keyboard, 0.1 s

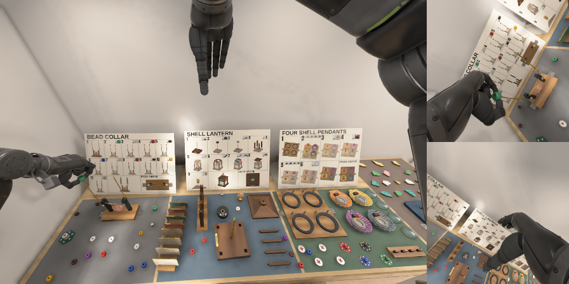R -20 97 354, 0 100 0, -5 0 100, 96, tips 15 -12 123, 21 106 124, 4 106 125, -13 107 122, -28 104 102. L -467 446 363, -22 97 9, -37 0 -93, 7, tips 18 -31 107, 18 -61 108, 6 -44 68, -10 -41 60, -21 -40 54. Base. Head -3 36. Camera 676, 0 60 80, 100 0 0

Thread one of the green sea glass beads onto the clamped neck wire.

L> f5 x3 thumb 0 1 0 index 0 -1 0
